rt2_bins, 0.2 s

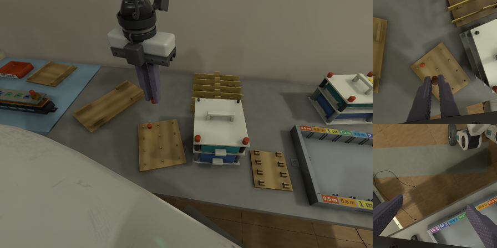R 329 -425 219, 0 0 -100, 30 95 0, 128. L 400 284 174, 0 0 -100, 18 -98 0, 14. Base. Head 29 52. Camera 136 36 495, 55 30 -78, 48 -88 0

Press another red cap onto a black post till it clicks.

0 128 128 128 128 128 128 0 151 107 147 128 128 116 255 128 128 128 128 128
